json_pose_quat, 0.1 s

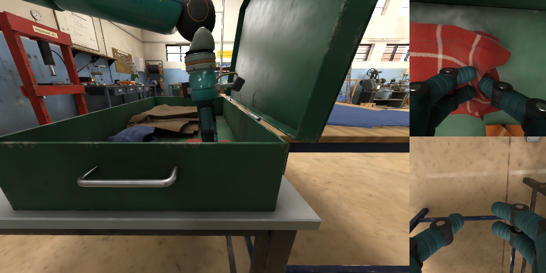R 242 -480 39, 1 0 -100, 0 100 0, 29, tips 0 -23 145, 12 22 147, -12 23 146. L 500 -12 45, 1 -12 -99, -100 0 -1, 3, tips 0 10 145, 12 -10 146, -12 -10 146. Base. Head 0 20. Camera 186 0 170, 94 0 -34, 0 -100 0
{"right": {"position": [0.242, -0.480, 0.039], "rotation": [0.005, -0.002, 1.000, -0.001], "gripper": 0.029, "thumb": [0.000, -0.023, 0.145], "index": [0.012, 0.022, 0.147], "middle": [-0.012, 0.023, 0.146]}, "left": {"position": [0.500, -0.012, 0.045], "rotation": [0.040, 0.706, -0.706, 0.047], "gripper": 0.003, "thumb": [0.000, 0.010, 0.145], "index": [0.012, -0.010, 0.146], "middle": [-0.012, -0.010, 0.146]}, "base": [0.000, 0.000, 0.000], "head": [-0.001, 0.350]}

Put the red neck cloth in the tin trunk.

{"right": {"thumb": [0.000, -0.023, 0.146], "index": [0.012, 0.023, 0.147], "middle": [-0.012, 0.022, 0.146]}, "left": {"position": [0.498, -0.012, 0.044], "gripper": 0.016, "thumb": [0.000, 0.017, 0.145], "index": [0.012, -0.016, 0.146], "middle": [-0.012, -0.016, 0.147]}, "head": [-0.004, 0.350]}
